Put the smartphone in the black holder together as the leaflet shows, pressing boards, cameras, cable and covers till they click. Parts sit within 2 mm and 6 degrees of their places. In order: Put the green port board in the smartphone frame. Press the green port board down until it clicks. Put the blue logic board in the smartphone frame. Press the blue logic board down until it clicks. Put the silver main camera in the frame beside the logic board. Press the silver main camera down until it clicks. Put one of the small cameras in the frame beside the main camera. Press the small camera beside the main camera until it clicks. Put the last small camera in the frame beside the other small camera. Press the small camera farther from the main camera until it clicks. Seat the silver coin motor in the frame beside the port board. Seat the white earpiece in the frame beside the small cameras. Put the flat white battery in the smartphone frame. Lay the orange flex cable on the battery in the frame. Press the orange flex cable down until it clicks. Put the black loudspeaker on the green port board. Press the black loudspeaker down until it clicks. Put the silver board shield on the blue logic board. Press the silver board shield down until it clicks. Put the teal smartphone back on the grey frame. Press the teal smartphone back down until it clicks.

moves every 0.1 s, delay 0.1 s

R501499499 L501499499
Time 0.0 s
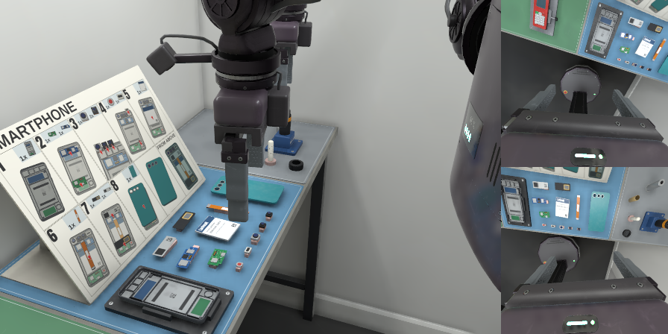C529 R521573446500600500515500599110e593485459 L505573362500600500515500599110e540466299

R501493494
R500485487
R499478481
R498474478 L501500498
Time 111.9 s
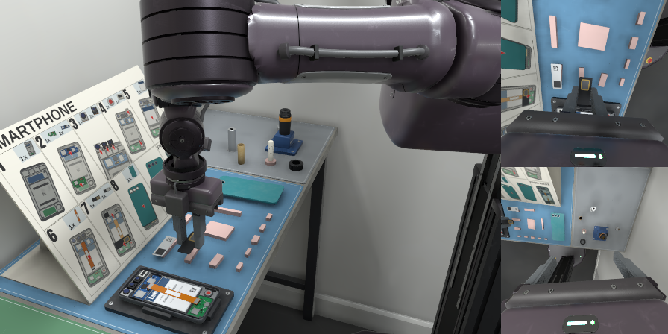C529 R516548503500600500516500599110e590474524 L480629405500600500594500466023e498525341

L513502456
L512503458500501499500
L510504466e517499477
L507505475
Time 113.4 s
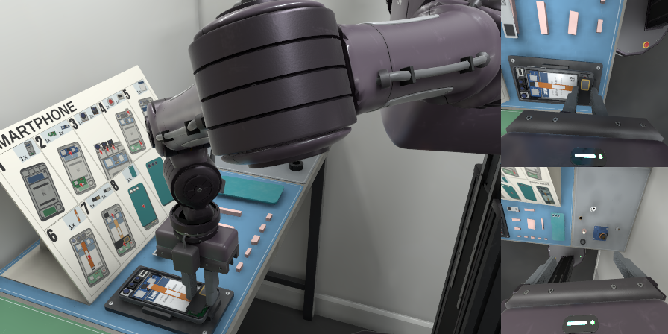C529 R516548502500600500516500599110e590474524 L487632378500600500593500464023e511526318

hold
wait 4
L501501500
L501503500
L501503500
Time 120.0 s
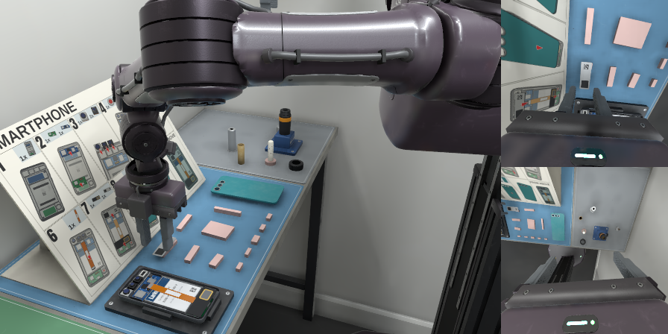C529 R516548503500600500516500599110e590474524 L464632410500600500595500468033e495529351

L501511500
L500508500
L501505499
L501503499
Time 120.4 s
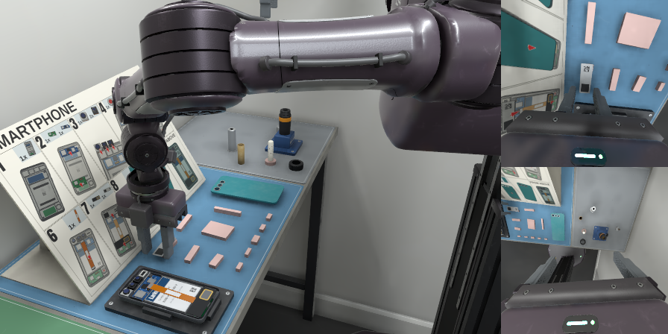C529 R516548503500600500516500599110e590474524 L464637410500600500595500468033e494532352

L501501500
hold
hold
L501499499500500500485
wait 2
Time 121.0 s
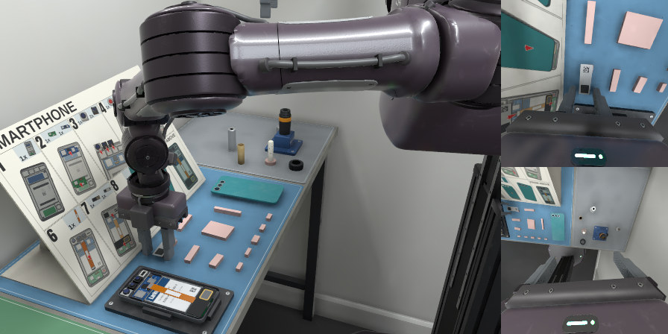C529 R516548503500600500516500599110e590474524 L464638410500600500595500468033e494532352

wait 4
L501499499500500500497
hold
hold
L501496500
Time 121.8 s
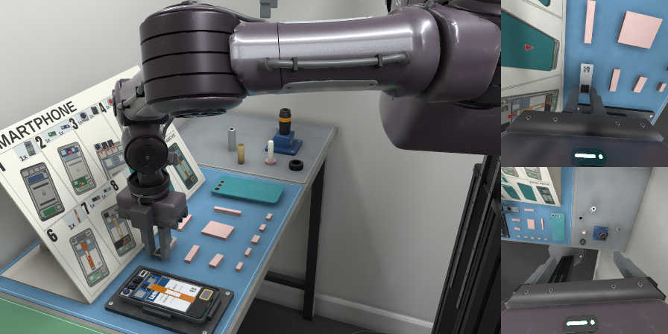C529 R516548503500600500516500599110e590474524 L464637410500600500595500468020e494532352

L501492499
L500486493
L500482484500501500500
L499484472501502500500
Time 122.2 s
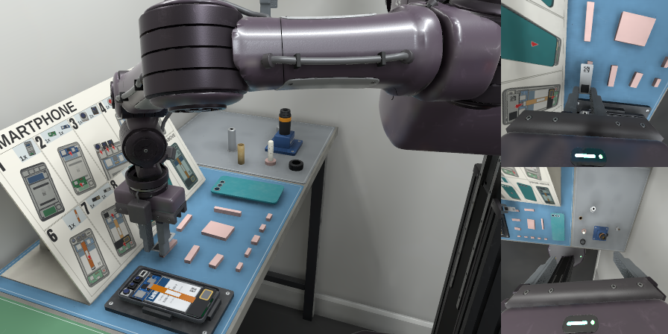C529 R516548503500600500516500599110e590474524 L463633408500600500595500468020e495530351

L498488461501502500500
L497493456500502500500e511493472
L497498457e511493476
L498503465500501500500e509497482
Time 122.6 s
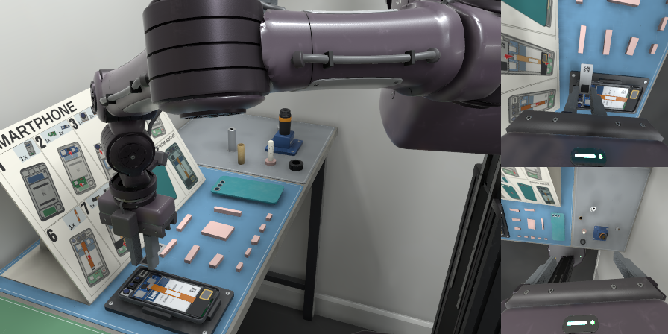C529 R516548502500600500516500599110e590474524 L462629391500600500594500465020e499526338

L499505474e507503486
L500505485
L501506493
hold
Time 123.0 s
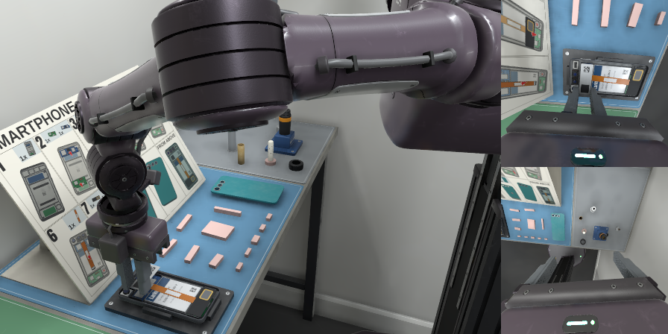C529 R516548502500600500516500599110e590474524 L461631382500600501593500464020e503526331

hold
L501499500
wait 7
L501499501
hold
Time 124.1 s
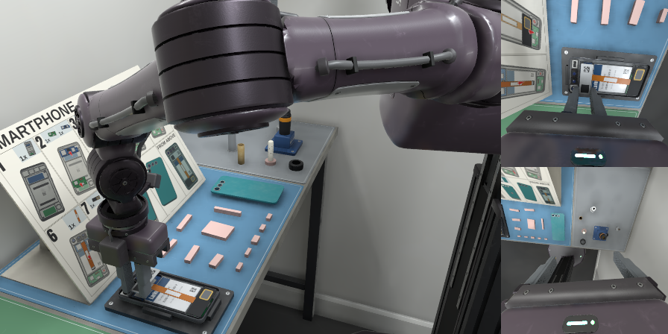C529 R516548502500600500516500599110e590474524 L461632381500600500593500464020e503527330

hold
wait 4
L500501500
L500503499
L501503499
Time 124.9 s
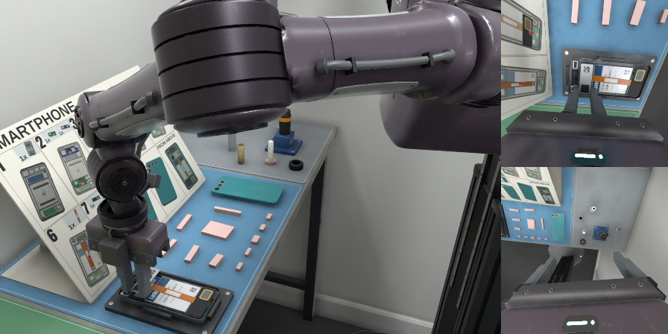C529 R516548502500600500516500599110e590474524 L461632382500600500593500464020e502527331

L501502500500499500506
hold
hold
hold
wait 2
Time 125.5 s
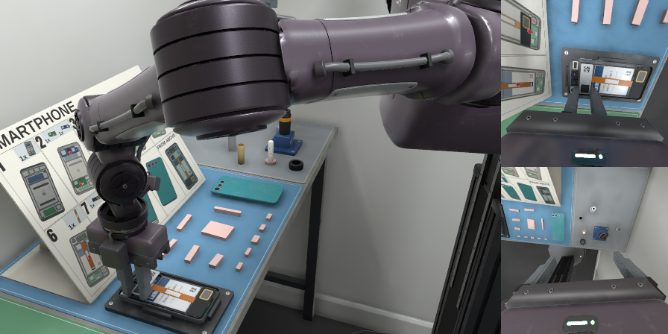C529 R516548503500600500516500599110e590474524 L461633382500600500594500465020e502527331

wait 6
L501499499500500500474
hold
L501500500
hold
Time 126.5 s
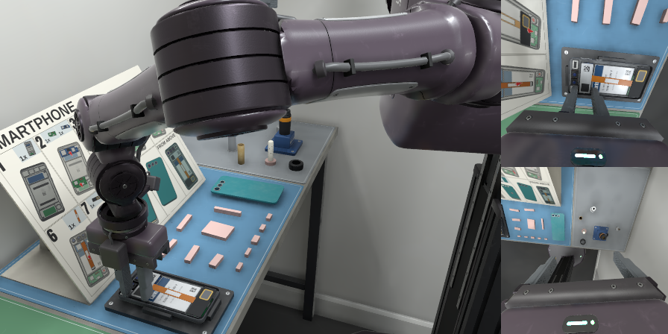C529 R516548502500600500516500599110e590474524 L461633381500600500594500465026e502527331

hold
hold
hold
hold
L504499505
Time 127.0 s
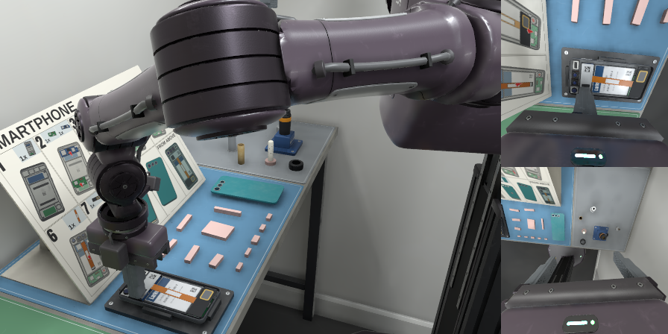C529 R516548503500600500516500599110e590474524 L461633382500600500594500465000e502527331

L509500516
L509502518
L505504509
L502506503
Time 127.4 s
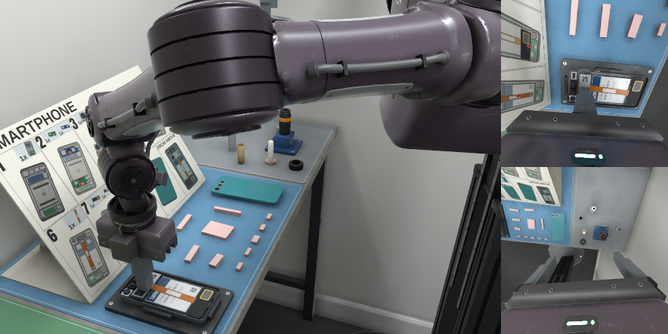C529 R516548502500600500516500599110e590474524 L463634386500600500594500465000e501528333

L502508501
L502509501
hold
hold
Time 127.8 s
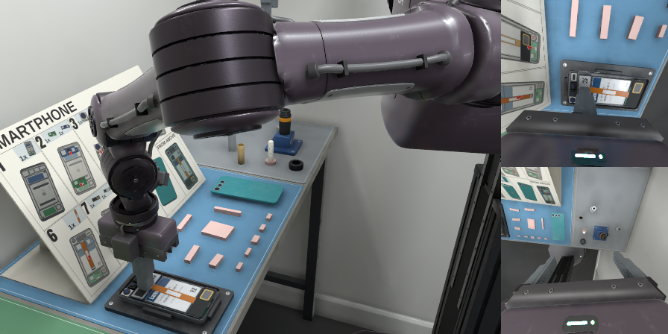C529 R516548502500600500516500599110e590473524 L463634386500600500594500465000e501528334

L502502502
L503495503501499500540
L507489511501492500540
L511486519500484500540
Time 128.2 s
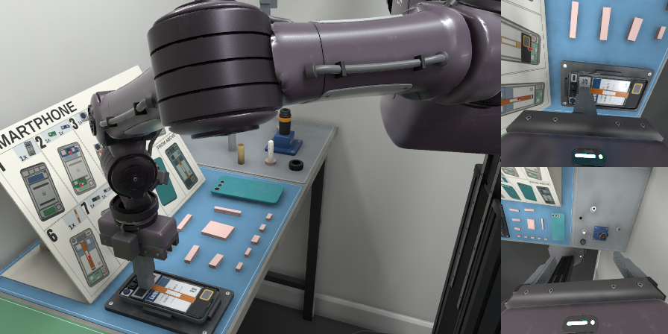C529 R516548502500600500516500599110e590474524 L464634387500600500594500466000e501528334

L517488531500478500540e493497515
L521491540500475500540
L522494544500474500540
L522496544500473500540
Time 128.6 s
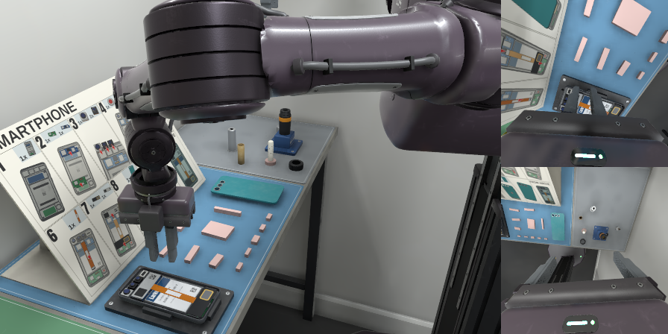C529 R516548502500600500516500599110e590474524 L470628400500600500600500496028e498528339

L522497544500473500540e489507532
Re497498500 L523498544500474500531e491499538
L523500544501474500500e493500539
L523500544500474500500e495502541
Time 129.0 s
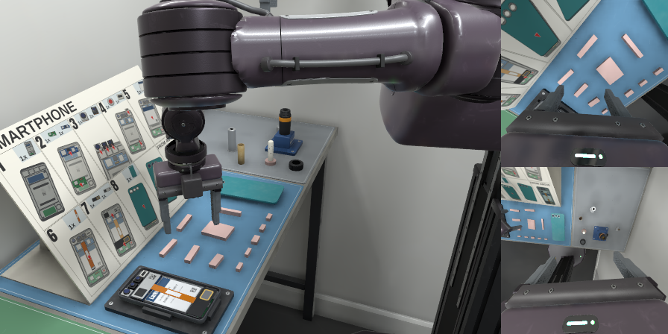C529 R516548503500600500516500599110e590473524 L480627420500600500593500536085e494530354

L522499544500474500500e497499543
L522501543501473500500e500504541
L523502543501473500500
L523502543500474500500
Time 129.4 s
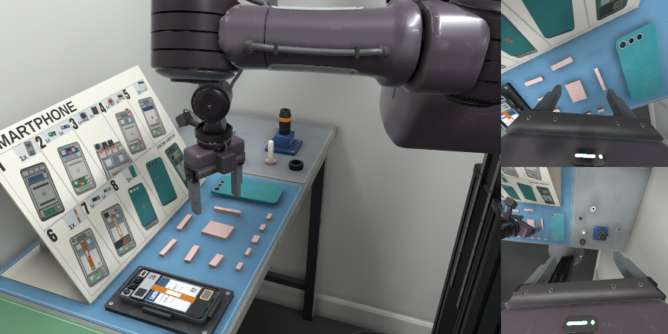C529 R516548503500600500516500599110e590473524 L490628440500600500572500570087e493530372

L522503542500474500500
L520504540501476500500
L517504532501486500500
L513505523
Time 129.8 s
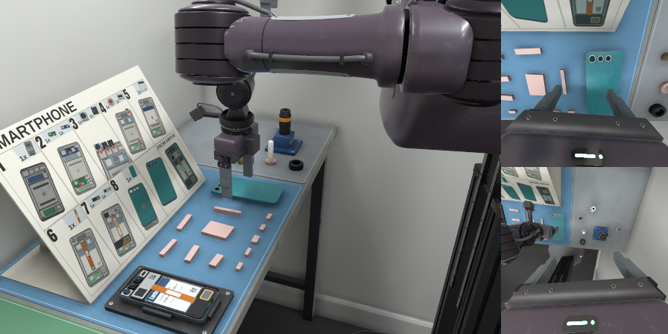C529 R516548503500600500516500599110e590473524 L500629459500600499540500592087e496537389

L508505513
L504504506
hold
hold
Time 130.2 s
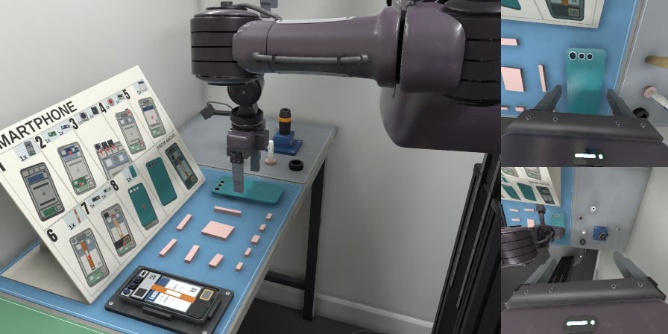C529 R516548503500600500516500599110e590473524 L504632466500600500536500593087e499540397

hold
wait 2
L501499499500499500500
hold
hold
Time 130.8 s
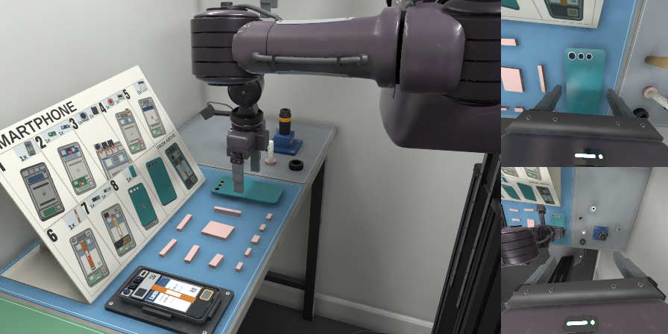C529 R516548503500600500516500599110e590473524 L504632466500600500536500593087e499540397

hold
hold
hold
hold
L500500498
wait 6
L501505498500499500500
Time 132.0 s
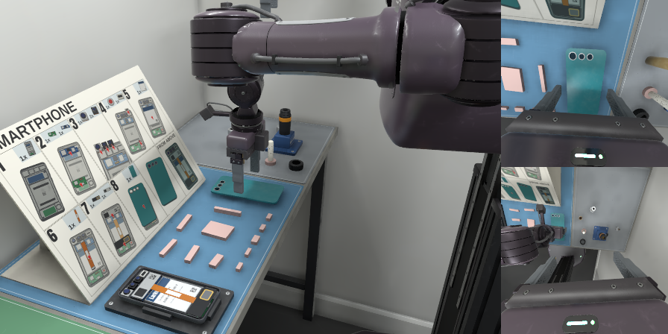C529 R516548503500600500516500599110e590473524 L504632466500600500536500593087e499540397

L502510498500497500500
L502510499e502505504
L501508499e502501504
L501505499
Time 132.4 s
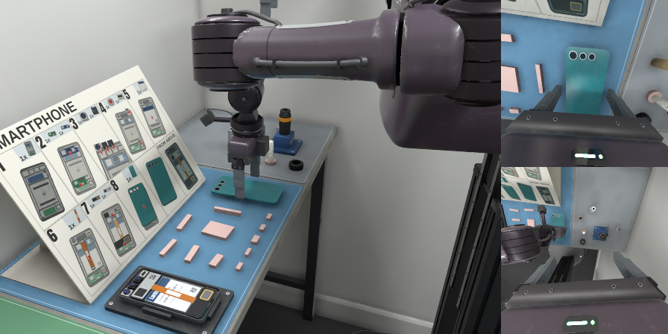C529 R516548503500600500516500599110e590473524 L504635466500600500533500594087e500542397

L501503499
hold
hold
L500499499500499501485
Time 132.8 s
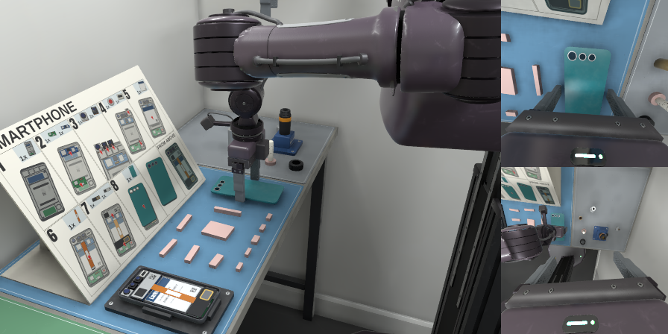C529 R516548503500600500516500599110e590473524 L504637466500600500533500594087e500542397

hold
hold
hold
hold
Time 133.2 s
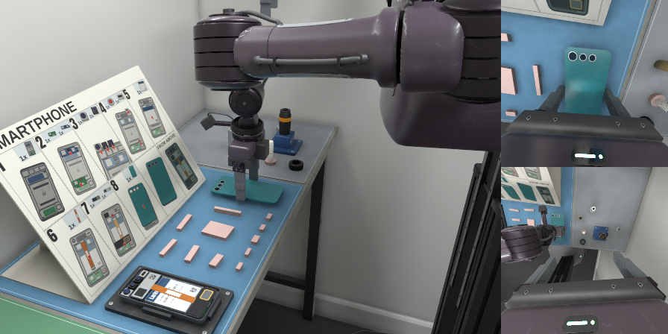C529 R516548503500600500516500599110e590473524 L504637466500600500532501595075e500542398

hold
L501496499501500500497
L501492497
L498489490
L494487481
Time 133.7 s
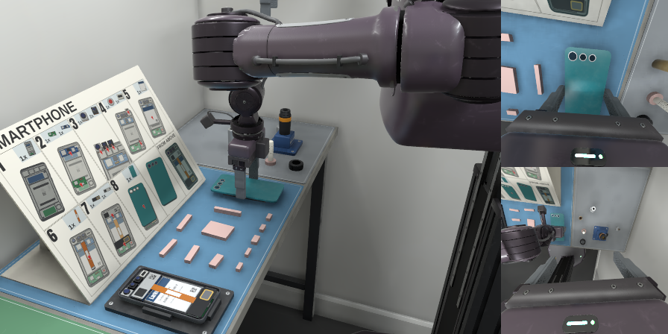C529 R516548503500600500516500599110e590473524 L504636466500600500532500595075e499541396

L489488468500501500500
L486490457
L485492453
L485494452e493491458
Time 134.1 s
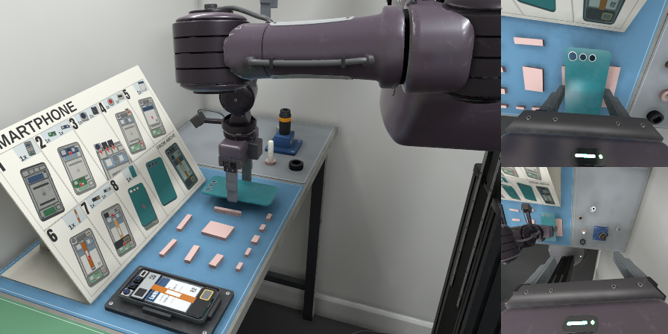C529 R516548503500600500516500599110e590473524 L499631453499600500533500594075e495538383

L485496452e496490459
L484496453499501499500
L484497453
L484499452500501500500
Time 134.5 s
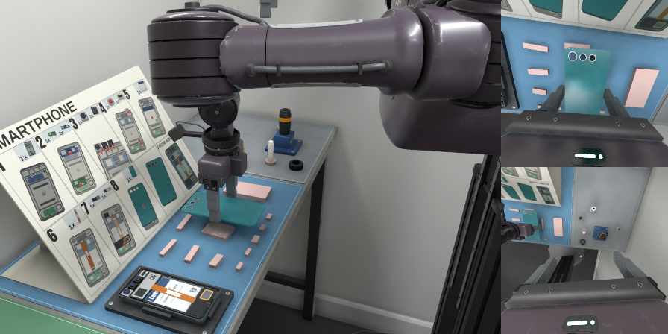C529 R516548503500600500516500599110e590474524 L491629432500600500534500594075e493534363

L484499452
L484499452e511493462
L485500453
L484501453
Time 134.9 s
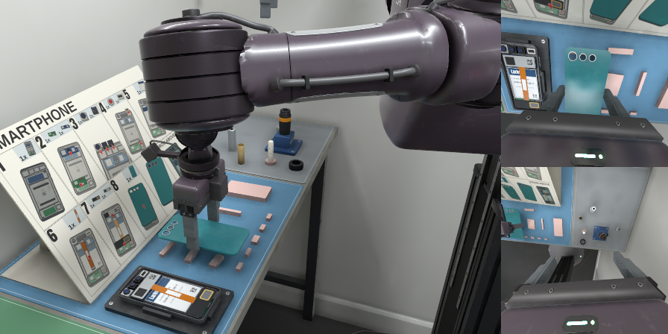C529 R516548503500600500516500599110e590474524 L484629411500600500535500594075e496532344

L485503454499501500500
L485503456
L488503465
L492504474e508498487
